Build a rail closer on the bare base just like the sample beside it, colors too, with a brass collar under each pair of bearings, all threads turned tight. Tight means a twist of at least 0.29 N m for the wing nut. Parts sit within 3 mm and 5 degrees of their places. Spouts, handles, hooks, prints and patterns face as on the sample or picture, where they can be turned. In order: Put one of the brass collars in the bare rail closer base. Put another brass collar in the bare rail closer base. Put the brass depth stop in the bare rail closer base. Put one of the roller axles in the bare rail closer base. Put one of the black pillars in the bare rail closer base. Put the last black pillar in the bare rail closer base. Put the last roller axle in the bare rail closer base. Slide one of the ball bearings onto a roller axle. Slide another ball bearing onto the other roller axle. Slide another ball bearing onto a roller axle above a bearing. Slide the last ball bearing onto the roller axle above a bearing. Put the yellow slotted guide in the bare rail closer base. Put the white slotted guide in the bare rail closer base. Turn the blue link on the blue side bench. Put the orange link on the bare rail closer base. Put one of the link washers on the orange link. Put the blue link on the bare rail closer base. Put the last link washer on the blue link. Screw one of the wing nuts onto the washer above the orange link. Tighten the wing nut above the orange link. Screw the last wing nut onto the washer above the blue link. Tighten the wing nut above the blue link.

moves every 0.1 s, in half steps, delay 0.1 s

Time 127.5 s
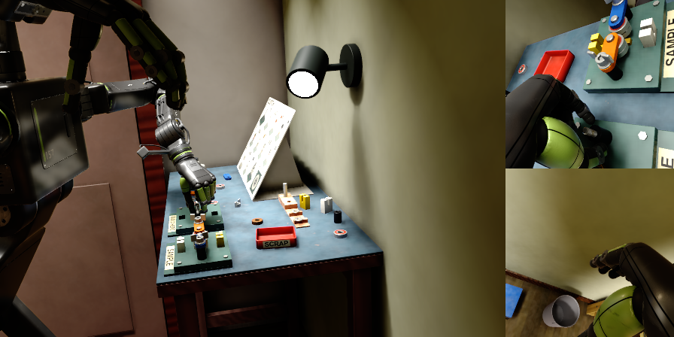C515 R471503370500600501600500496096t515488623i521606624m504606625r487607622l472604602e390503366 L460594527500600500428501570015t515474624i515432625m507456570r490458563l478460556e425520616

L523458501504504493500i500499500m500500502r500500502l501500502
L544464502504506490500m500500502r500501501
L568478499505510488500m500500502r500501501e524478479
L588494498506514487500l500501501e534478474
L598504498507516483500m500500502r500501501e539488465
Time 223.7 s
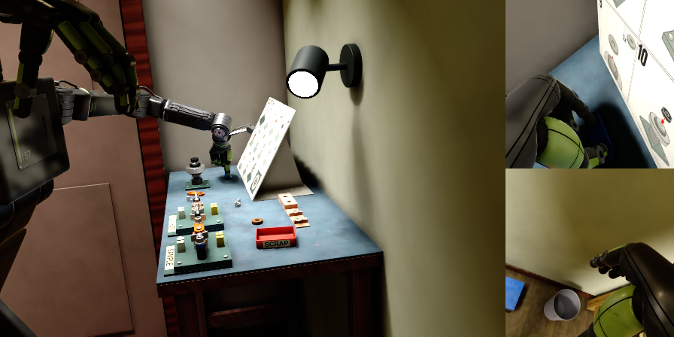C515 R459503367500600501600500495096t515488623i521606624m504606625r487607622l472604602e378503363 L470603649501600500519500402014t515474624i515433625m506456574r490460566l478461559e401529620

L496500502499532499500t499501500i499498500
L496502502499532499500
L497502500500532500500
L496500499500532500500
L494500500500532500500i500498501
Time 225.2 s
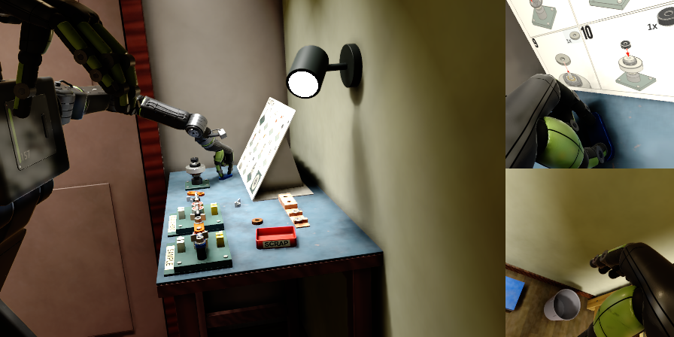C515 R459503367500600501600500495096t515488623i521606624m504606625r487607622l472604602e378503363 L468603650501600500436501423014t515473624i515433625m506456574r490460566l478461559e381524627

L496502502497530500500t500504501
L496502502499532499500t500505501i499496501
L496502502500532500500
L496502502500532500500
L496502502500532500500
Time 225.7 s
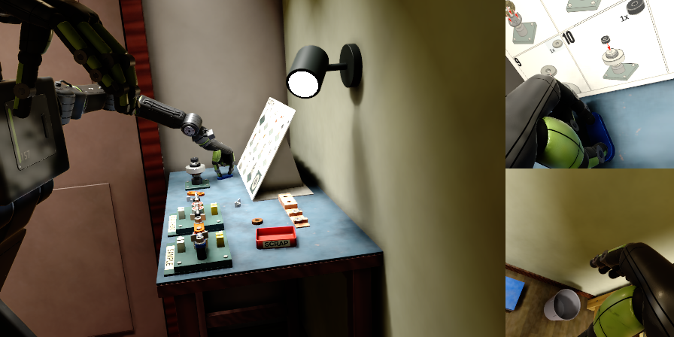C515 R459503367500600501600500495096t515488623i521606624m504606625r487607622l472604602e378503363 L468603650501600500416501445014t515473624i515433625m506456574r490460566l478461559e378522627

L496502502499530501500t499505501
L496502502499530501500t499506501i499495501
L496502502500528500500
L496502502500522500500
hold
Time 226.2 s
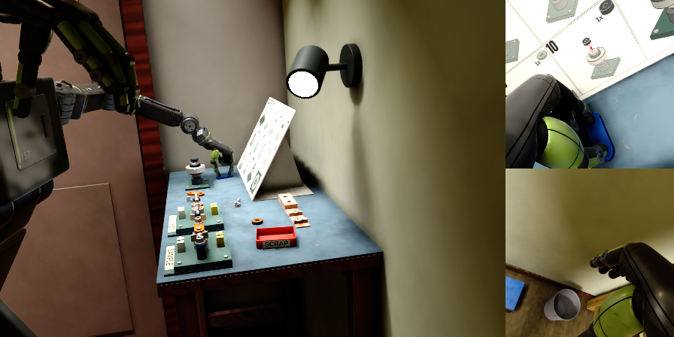C515 R459503367500600501600500495096t515488623i521606624m504606625r487607622l472604602e378503363 L467603650501600500404501470014t515473624i515433625m506456574r490460566l478461559e377522627

hold
Li499494501
Lt499507500
L500498500500500500500t499509500i499492501
L499496499i500491501
L499494499t500509501
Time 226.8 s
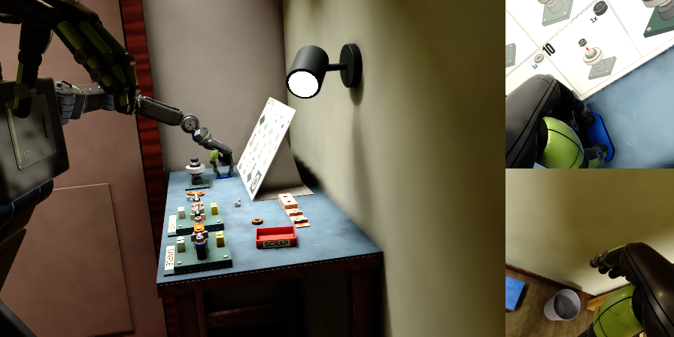C515 R459503368500600501600500495096t515488623i521606624m504606625r487607622l472604602e378503363 L467603651501600500403501475015t515475624i515432625m506456574r490460566l478461559e377522627

R497498500 L499490499t500509501i500491500
L499484499500502500500i499494500
L496470496500506500500t501498500i500502500
L495458490500510500500t501494500i500505500
L493446483499516499500i500505500
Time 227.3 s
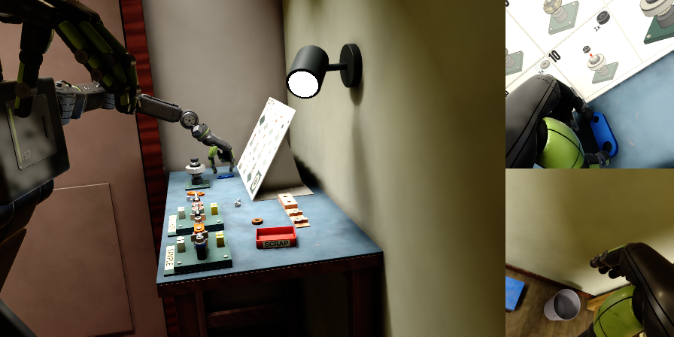C515 R459503368500600500600500495096t515488623i521606624m504606625r487607622l472604602e378503363 L466598650501600500402501478026t515482625i515425626m506456574r490460566l478461559e375521628

L490438481499520499500t500496500
L489436479500522500500
L489442479499522501500i500501500
L492454482499518501500
L495468488500514500500
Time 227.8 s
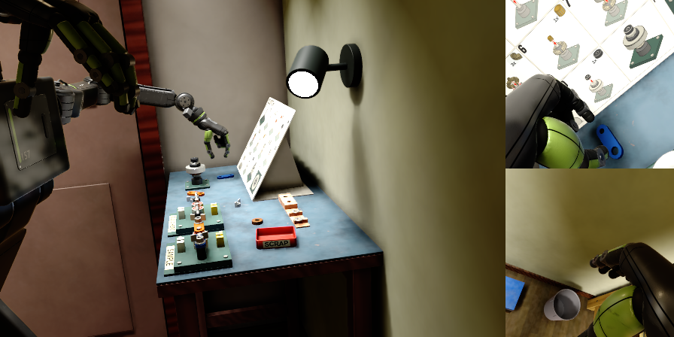C515 R459502368500600501600500495096t515488623i521606624m504606625r487607622l472604602e378503363 L464583645501600500400501496019t515477625i515429626m506456574r490460566l478461559e369518628

L498482493
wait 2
L497498500
hold
Lt500504501i500496501
Lt499514501i499484501
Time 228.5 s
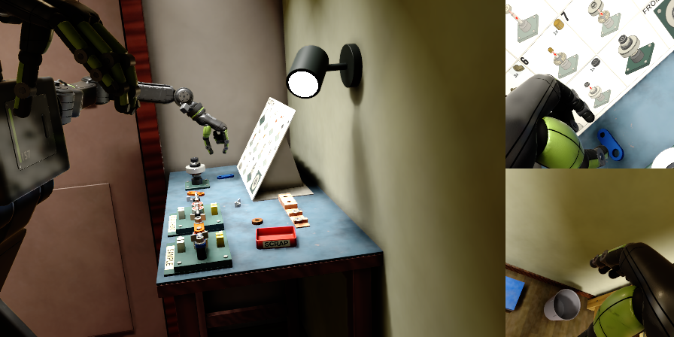C515 R459503368500600501600500495096t515488623i521606624m504606625r487607622l472604602e378503363 L464580644501600500400501501019t515477625i515429626m506456574r490460566l478461559e368517628

Lt500526500i500473499
Lt500530498i500473497
Lt501523497i501481497
hold
hold
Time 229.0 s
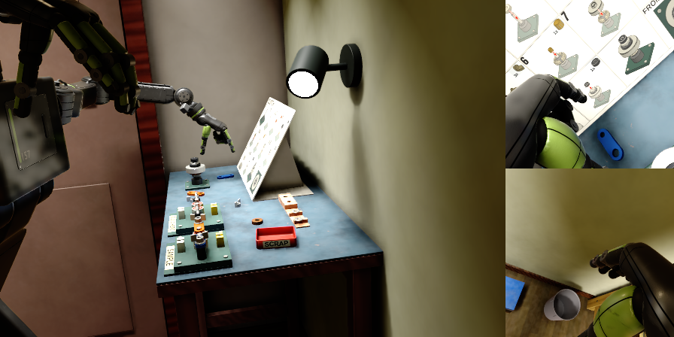C515 R459503368500600501600500495096t515488623i521606624m504606625r487607622l472604602e378503363 L464580644500600500400500501069t515510624i515396624m506456574r490460566l478461559e368517628

hold
L497498492500510500500t500495501i500505501
L493498483500522500500t500488501i500511501
L489498474500538500500t500486501i500513501
L482498463500554500500t500488498i500513494
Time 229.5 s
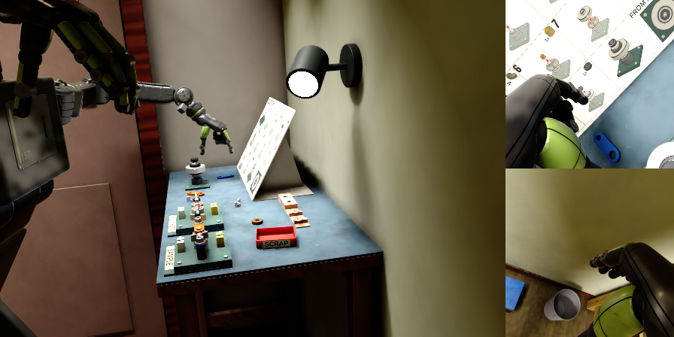C515 R459503368500600501600500495096t515488623i521606624m504606625r487607622l472604602e378503363 L463580641500600500401500512059t516504624i515403625m506456574r490460566l478461559e368517628

L480496453500568500500t500489492i500513487
L480496447500576500500t500487483i500512483
L480496445500580500500t500490485i501510488
L478498443500580500500t500489490i501510495
L477498445499580501500t500498499i500499500
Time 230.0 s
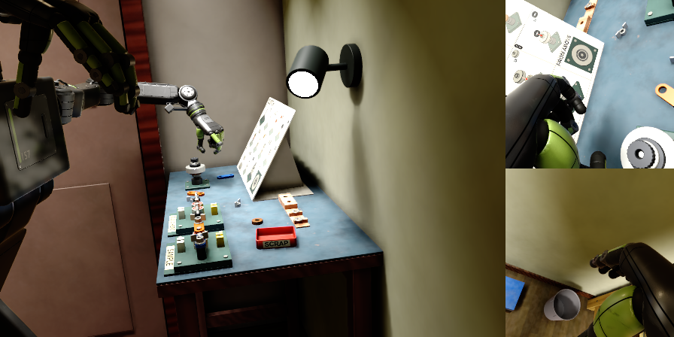C515 R459503368500600501600500495096t515488623i521606624m504606625r487607622l472604602e378503363 L458580628500600501430500571029t516484608i516424608m506456574r490460566l478461559e371519628

L478498446499580501500t500497499i500502499m500500499r500500499l501500499
L478498446500580500500t501496499i501503500m500500501r500500501l501500500
L478498446500578500500t500499499r500500501
L478498446499578501500t500497499i500503500m500500501l500500501
L479502449499574501500t500501500
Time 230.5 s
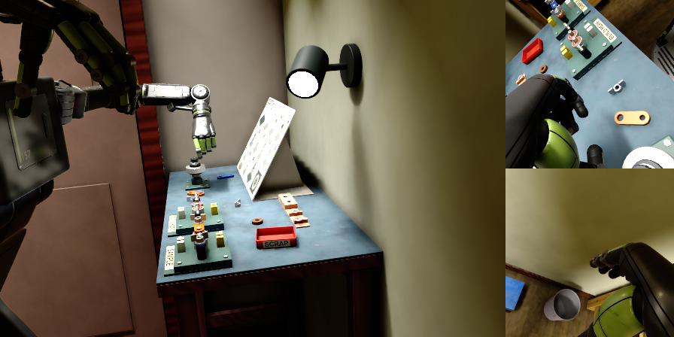C515 R459503368500600501600500495096t515488623i521606624m504606625r487607622l472604602e378503363 L452580613500600500497500600021t516479607i517429608m506456575r490460566l479461559e382522627

L480514456500562500500t500498499i500503499m500500498r500500498l500500499e535506494
L485530465500548500500t500501500i500501500m500500499r500500499l501500500e528504493
L492546479500530500500t500497499i500503499r500500499l500500499
L494562492500514500500t501498500i500499500m500500501r500500501l500500501
L494568498
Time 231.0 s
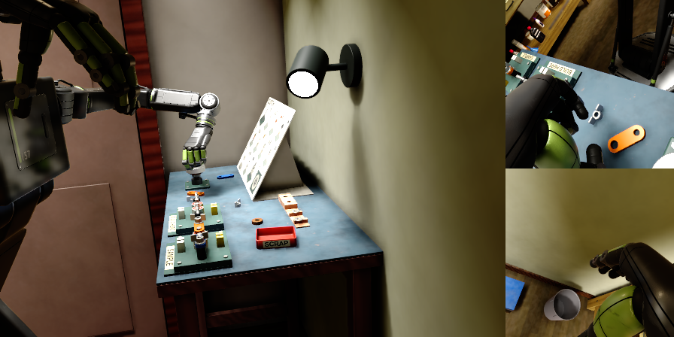C515 R459503367500600501600500495096t515488623i521606624m504606625r487607622l472604602e378503363 L449588604501600501542499591018t516477606i517432607m506456573r490460565l479461559e390524625

L497566500500500500500i500498501
L500554500500500500500
L499538499
L497518500
hold
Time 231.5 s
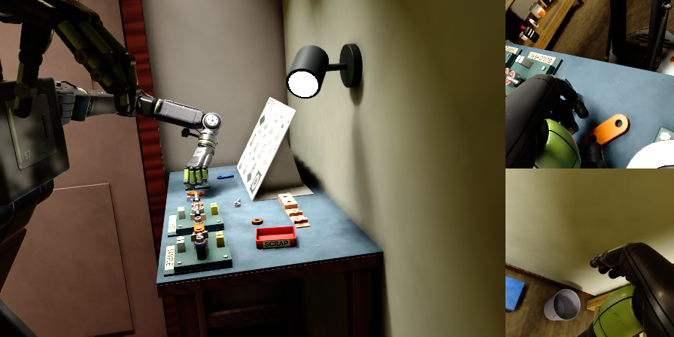C515 R459503368500600501600500495096t515488623i521606624m504606625r487607622l472604602e378503363 L449603604500600500543500590018t517476606i517430608m506456574r490460566l479461560e394529623

hold
L496502502
L493508502
L492516503
L492520503
L493522502
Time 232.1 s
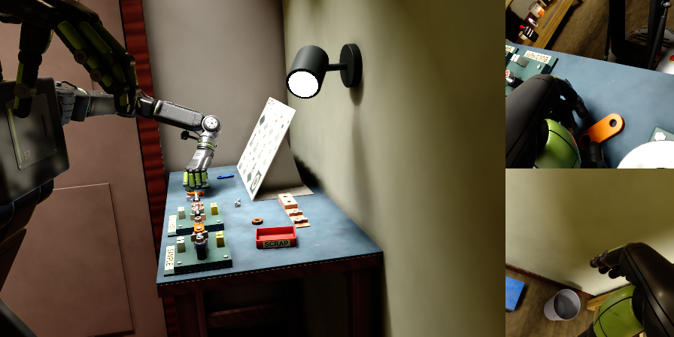C515 R459503368500600501600500495096t515488623i521606624m504606625r487607622l472604602e378503363 L448605604500600501543499590018t517476606i517430608m506456574r490460566l479461560e393529623

L497518500
hold
hold
L497498500
hold
hold
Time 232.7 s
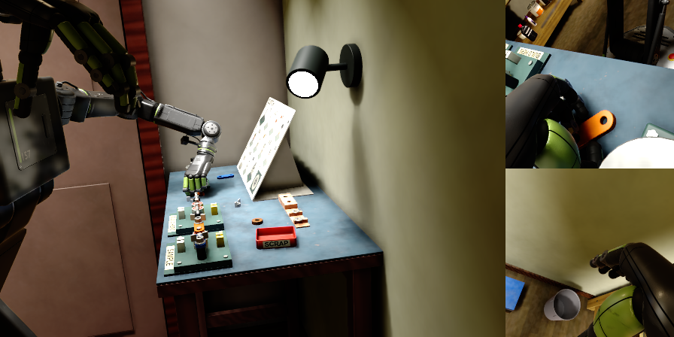C515 R459503368500600501600500495096t515488623i521606624m504606625r487607622l472604602e378503363 L447609604500600501543499590018t517476606i517430608m506456574r490460566l479461560e394530623

L499500501
L499502501
hold
L497502500t500495500i500505500
hold
L499502501
Li500504501
L499502501i500504501
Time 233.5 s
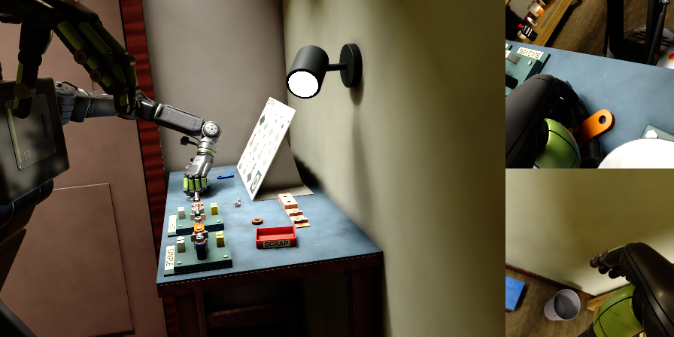C515 R459503367500600501600500495096t515488623i521606624m504606625r487607622l472604602e378503363 L447609604500600500543500590011t517471606i517435607m506456574r490460566l479461560e394531623

Lt500502500i500500501
Lt500500499i500501499m500500498r500500498l500500498
Lm500500497r500500497
Lt500498500i500503500m500500497l501500497
Li500502500m500500497r500500497
Lm500500497l501499498
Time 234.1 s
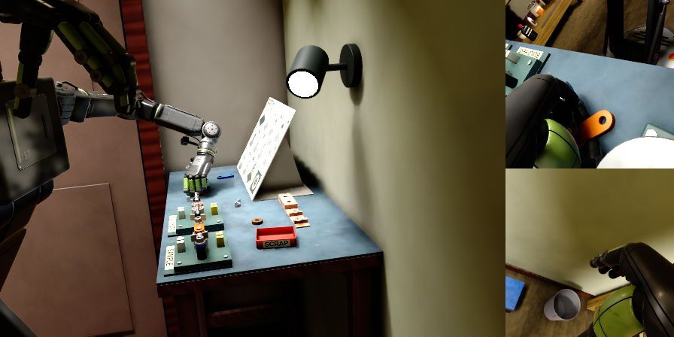C515 R459503367500600501600500495096t515488623i521606624m504606625r487607622l472604602e378503363 L447609604500600500543500590011t517472606i518436607m506456572r490460564l479461558e394531622

Li500502500r500499498
Lr500499498l500499499
L499498501
L497490500
L500482497500502500500
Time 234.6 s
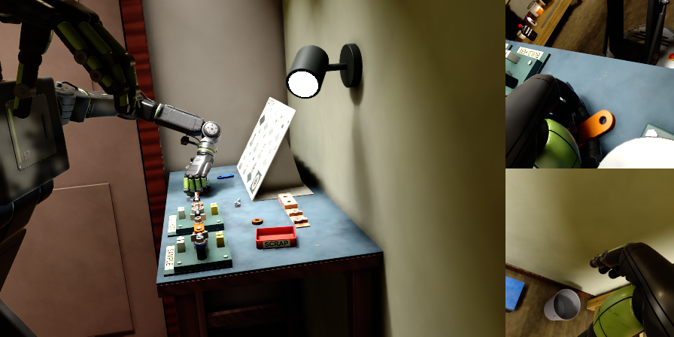C515 R459503368500600501600500495096t515488623i521606624m504606625r487607622l472604602e378503363 L447609604500600501543499590010t517471606i518436608m506456569r490459561l479460555e394531623

L500468484500508500500t500498499i500503499
L502456467500516500500
L509452444500530500500
L512456423500540500500
L516462410500546500500
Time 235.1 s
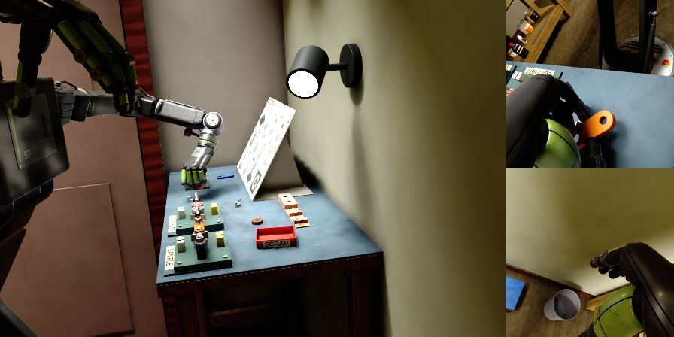C515 R459502368500600501600500495096t515488623i521606624m504606625r487607622l472604602e378503363 L449600595500600500558499582010t517471606i518436608m506456569r490459561l479460555e395529622

L517464405500550500500
L515466404499552499500e566502465
L514466403499550499500e568498459
L513466404500550500500
L514470408500548500500
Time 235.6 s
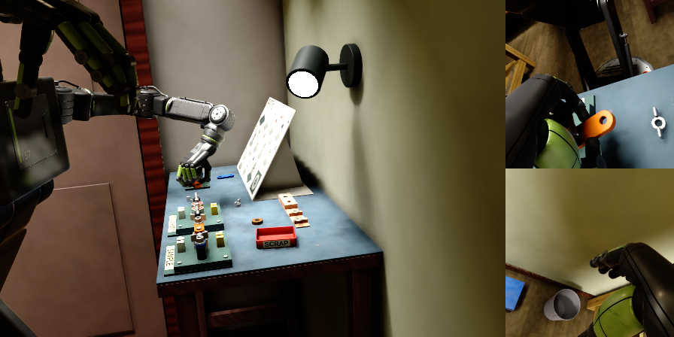C515 R459503367500600501600500495096t515488623i521606624m504606625r487607622l472604602e378503363 L453590569501600500588499547010t517471606i518436608m506456569r490459561l479460555e411530614

L514484421500540500500
L509498439499532501500
L505512464500520500500
L500518484499510499500
L498514496
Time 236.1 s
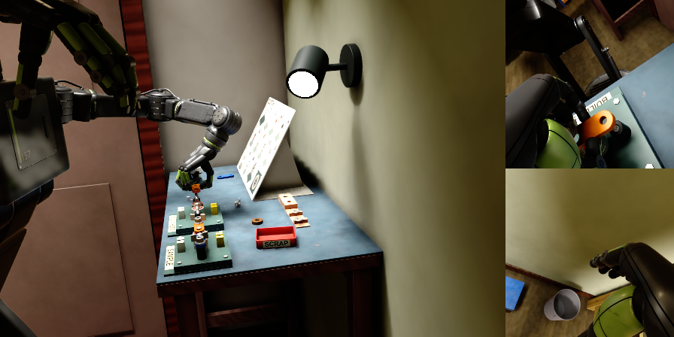C515 R459503367500600501600500495096t515488623i521606624m504606625r487607622l472604602e377503363 L456589552501600500598499518010t517471606i518436608m506456569r490459561l479460555e426532601

hold
L497498503500500500500
hold
L499498501
L497500500500498500500
L496502499500496500500
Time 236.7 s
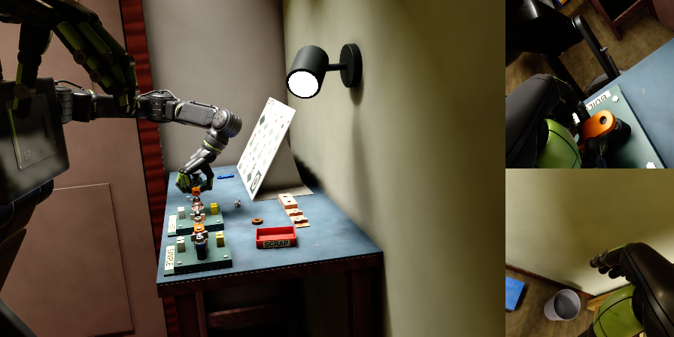C515 R459503367500600501600500495096t515488623i521606624m504606625r487607622l472604602e377503363 L456591551501600500599499517010t517471606i518436608m506456569r490459561l479460555e426533600

L496504502
L497508503
L499510501
L499508501
L499508501
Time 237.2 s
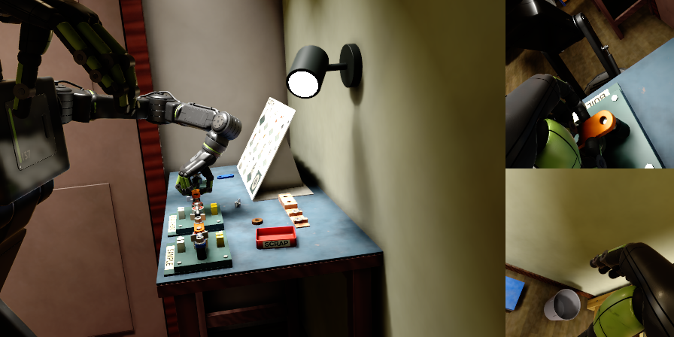C515 R459503367500600501600500495096t515488623i521606624m504606625r487607622l472604602e377503363 L456593551501600500598499519010t517471606i518436608m506456569r490459561l479460555e426534600

L499510501
L499510501
L497508503e501498499
L497508503e501498499
L499506501e503500497
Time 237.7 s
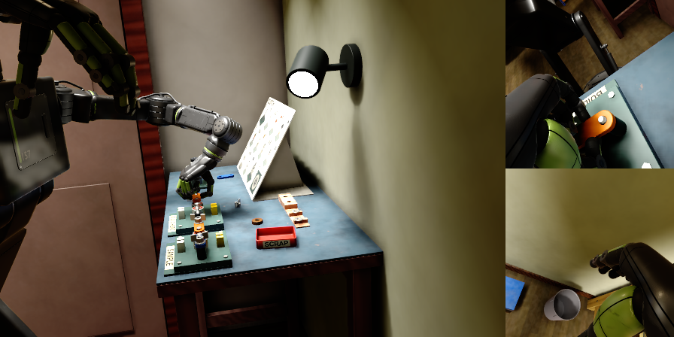C515 R459503367500600501600500495096t515488623i521606624m504606625r487607622l472604602e377503363 L456595551501600500598499519010t517471606i518436608m506456569r490459561l479460555e426535600

L497506500
hold
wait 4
L497498503
hold
hold
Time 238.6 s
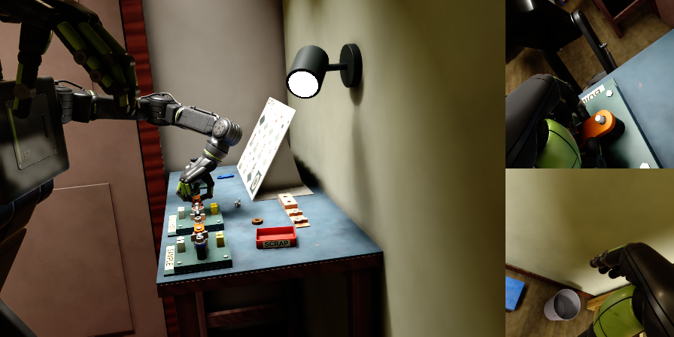C515 R459503367500600501600500495096t515488623i521606624m504606625r487607622l472604602e377503363 L456597551501600500598499519010t517471606i518436608m506456569r490459561l479460555e426535600

hold
Lt500499500i500502500
Lt500501500i500501500
Lt500502500i500498500
Lt500504500i500496499
Lt500504501i500496500
Lt499502500i499497500m500500501r500500501l500500501
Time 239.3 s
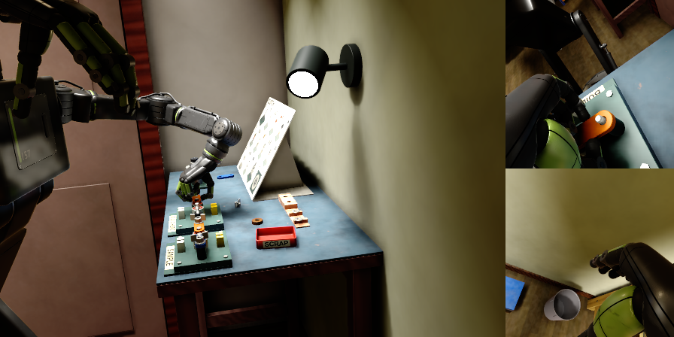C515 R459503367500600501600500495096t515488623i521606624m504606625r487607622l472604602e377503363 L456597551501600500598499519013t517473606i518434608m506456569r490459561l479460555e426535600

Lm500500503r500500502l500500502
Lt500500499m500500504r500501503
L497494503m500500504r500501503l500500502
L497486503r500500502
L504474501500496500500t500499500i500501500r500500502l500501502
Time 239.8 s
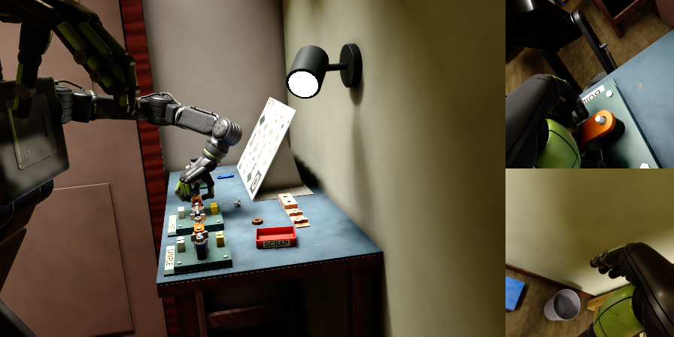C515 R459503367500600501600500495096t515488623i521606624m504606625r487607622l472604602e377503363 L456596551501600500598499519016t517475606i517431608m506456573r490460564l479460557e426535600

L513464498500490500500t500497500i500503499m500500498r500500499l501501500
L529466491500476500500t500499500i500501500m500500501r500500501l501501501
L549476484500458500500t500498499i500502499m500500499r500500499l500500499
L568492477500442500500t501500500i500501500m500500502r500500501l500500501
L582504474499430499500t500499500i500502500m500500499r500500499l500500499
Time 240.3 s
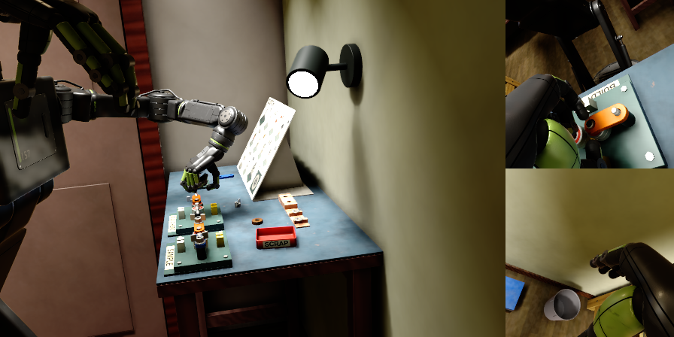C515 R459503367500600501600500495096t515488623i521606624m504606625r487607622l472604602e377503363 L462589549501600500593499537014t517473606i517433607m506456573r490460565l479461559e428533598

L589512472499424499500t500501501i500499501m500500501r500500501l500500501e522506469
L590514470499422499500t500498500i500502500m500500499r499500500l501500500e524504467
L590514470501422499500t500499500i500500501m500500501r500500501l500500501e522504466
L590514470501420499500i500501500r500500501
L593512470500420497500i500499500
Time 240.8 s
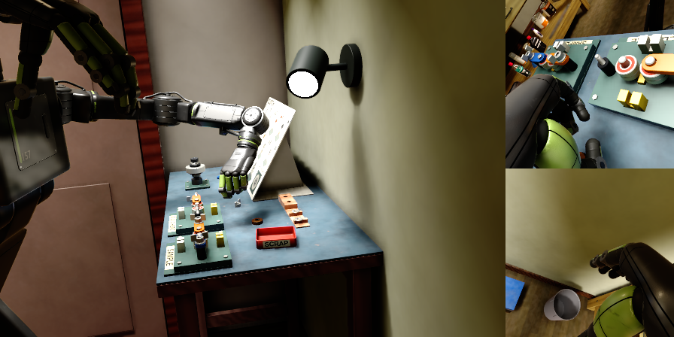C515 R459503367500600501600500495096t515488623i521606624m504606625r487607622l472604602e377503363 L487592541500600500547500588011t517472606i517434608m506457573r490460565l479461559e434534589

L593514470500422497500
L590514470500422497500
L590514470500422497500
L587514471500424497500e521498452
L581516472500430497500
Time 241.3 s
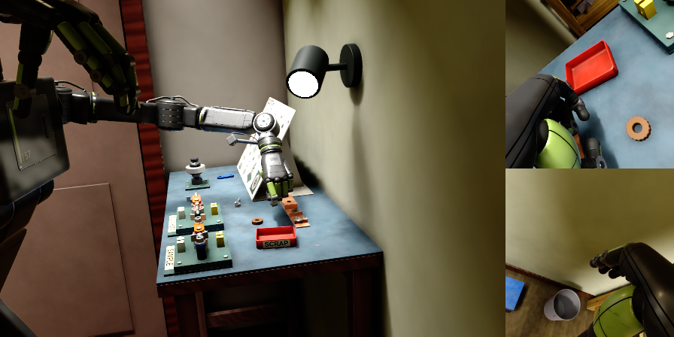C515 R459503367500600501600500495096t515488623i521606624m504606625r487607622l472604602e377503363 L512596533499600500476500597012t517472606i517434608m506457574r490460566l479461559e439537579

L565516480501444496500
L544516486500462497500
L524510494500478497500
L508504499
L499500501501498499500
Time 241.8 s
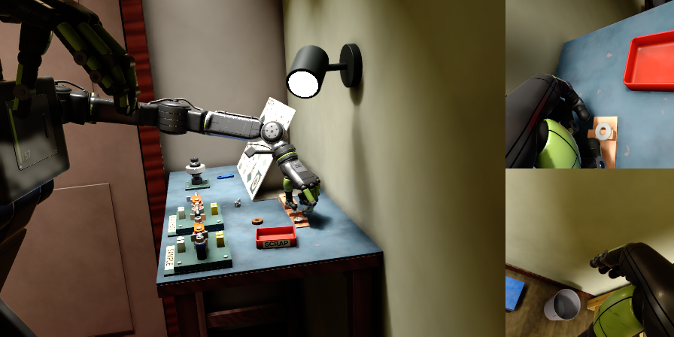C515 R459503367500600501600500495096t515488623i521606624m504606625r487607622l472604602e377503363 L528600527500600499436501577012t517472606i517433608m506457574r490460566l479461559e443537567

hold
hold
L494500500
L493506499
L490514496
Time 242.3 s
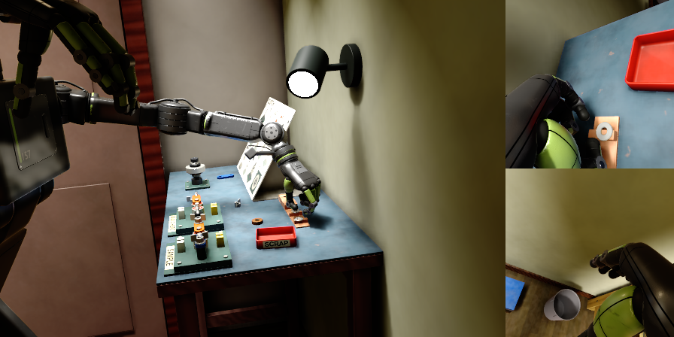C515 R459503367500600501600500495096t515488623i521606624m504606625r487607622l472604602e377503363 L528600527501600500435501576012t517472606i517433608m506457574r490460566l479461559e442537567

L490518496
L492516501
L494512500
L496508502
hold
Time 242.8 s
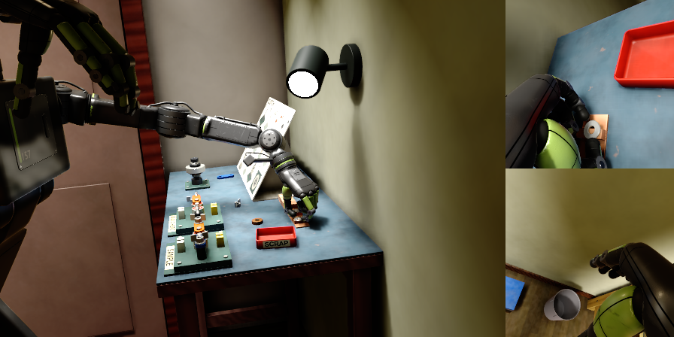C515 R459503367500600501600500495096t515488623i521606624m504606625r487607622l472604602e377503363 L526605526501600500435501576012t517472606i517433608m506457574r490460566l479461559e442540567

hold
L497496500t500495500i500505500
hold
Lt500497500i500505500
Lt500501499i500501499
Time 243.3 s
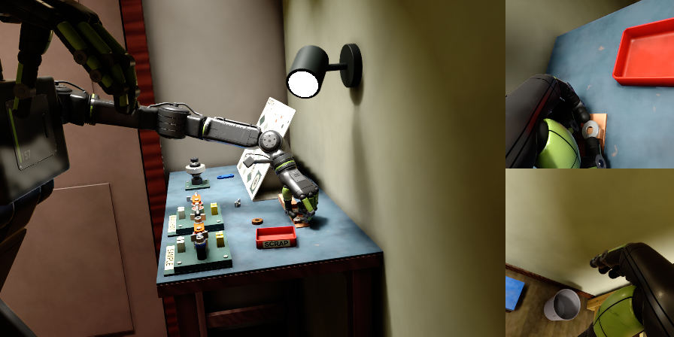C515 R459503367500600501600500495096t515488623i521606624m504606625r487607622l472604602e377503363 L526605526501600500435501576008t517470607i518437608m506457574r490460566l479461559e442540567

Lt501499499i501502499m500500498r500500498l500500499
Lm500500497r500500497l501500497
Lt501497499i500502499m500500497
Lm500500497r500500497
Lr500499498l500499498
Lm500500498
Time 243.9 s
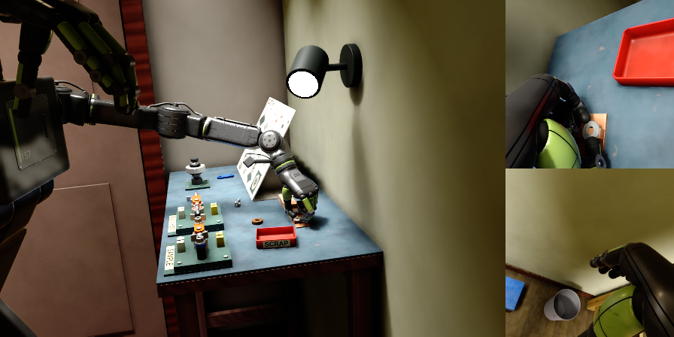C515 R459503367500600501600500495096t515488623i521606624m504606625r487607622l472604602e377503363 L526605526501600500435501576008t517470606i518438608m506456570r490460563l479461557e442540567

L496490502500498500500r500499499
L489482504500496500500
L474474514500490500500
L458468524500484500500e478464582
L438468531500478500500
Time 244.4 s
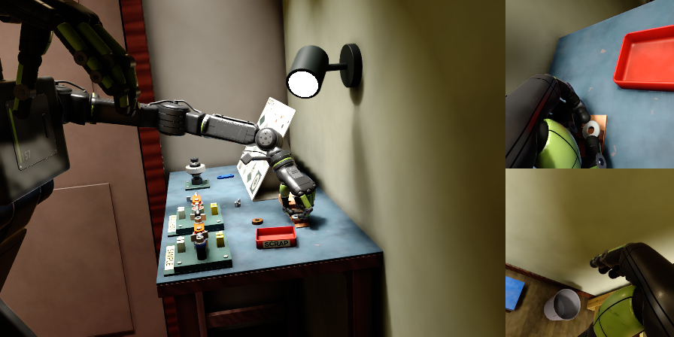C515 R459503367500600501600500495096t515488623i521606624m504606625r487607622l472604602e377503363 L524602527501600500432500574007t518469606i518437608m506456569r490459561l479460555e440538574

L423474536500472500500
L413478535499468501500
L407478535497464500500
L406476537499464501500
L406476540499464501500
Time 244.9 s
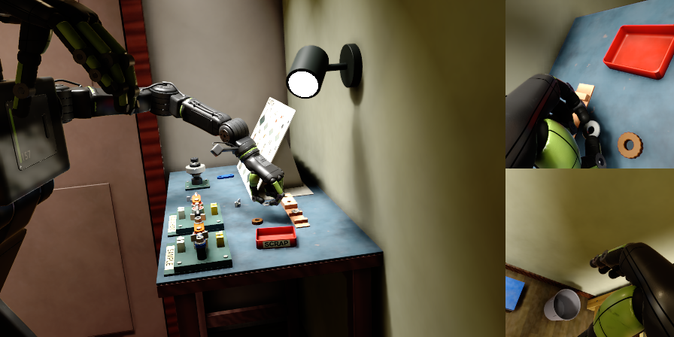C515 R459503367500600501600500495096t515488623i521606624m504606625r487607622l472604602e377503363 L504596536502600500415501553007t518469606i518437608m506456569r490459561l479460555e428525599

L408476541499464501500
L408478541499464501500
L408478541499464501500e440490543
L408478541500464503500
L409478539500464503500
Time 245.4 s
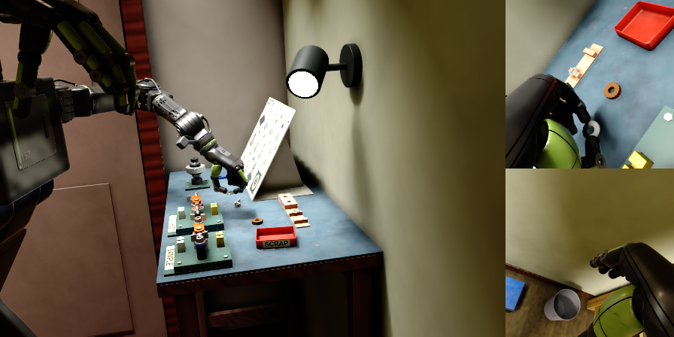C515 R459503367500600501600500495096t515488623i521606624m504606625r487607622l472604602e377503363 L479590547501600499403502523007t518469606i518437608m506456569r490459561l479460555e411523615

L410482538500464503500
L423492536501470501500
L439504529501476501500
L460516518500484503500
L478522510500492503500
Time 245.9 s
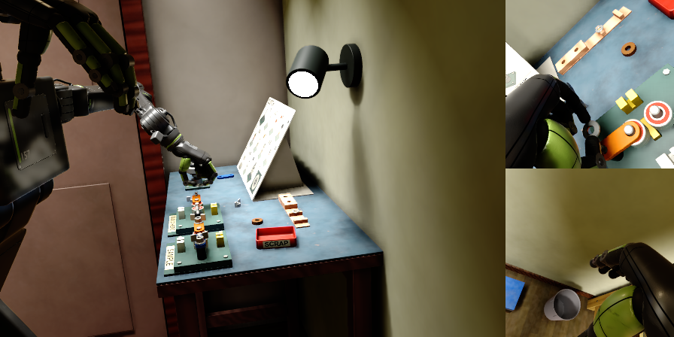C515 R459503367500600501600500495096t515488623i521606624m504606625r487607622l472604602e378503363 L457587557502600499400501494007t518469606i518437608m506456569r490459561l479460555e396523623

L490516505
hold
hold
hold
L499500501
L500502500
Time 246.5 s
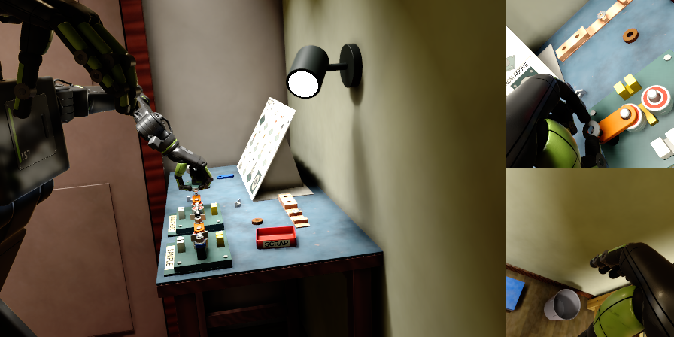C515 R459503367500600501600500495096t515488623i521606624m504606625r487607622l472604602e378503363 L455590558500600499401500490007t518469606i518437608m506456569r490459561l479460555e395524623

L501506501
L500508500
L499510501
L499510501
L499508501
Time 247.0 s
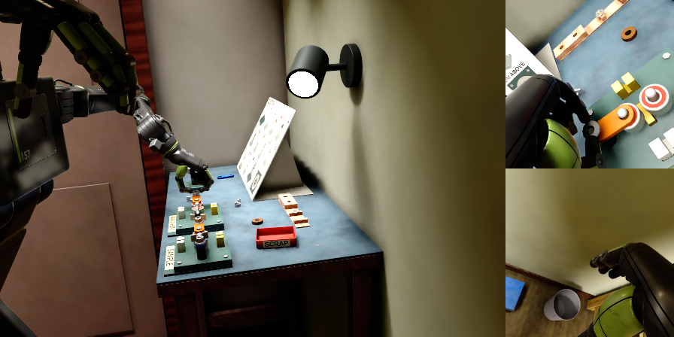C515 R459503367500600501600500495096t515488623i521606624m504606625r487607622l472604602e378503363 L455592558500600499400500490007t518469606i518437608m506456569r490459561l479460555e396524623

L499508501
L499508501
hold
hold
hold
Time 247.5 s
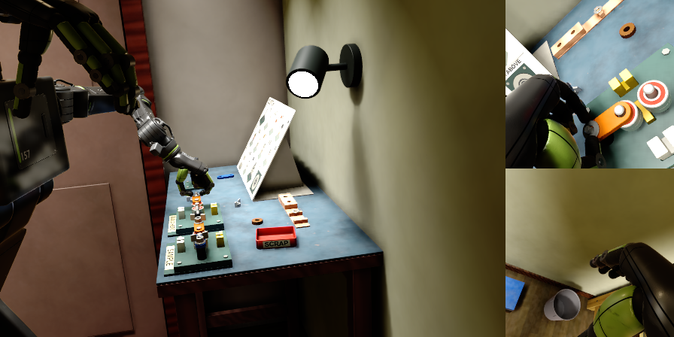C515 R459503367500600501600500495096t515488623i521606624m504606625r487607622l472604602e378503363 L455595558500600499400500490007t518469606i518437608m506456569r490459561l479460555e396525622

hold
hold
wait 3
Lt499499500i500502500
Lt500499500i500501500
Lt500502500i500498500
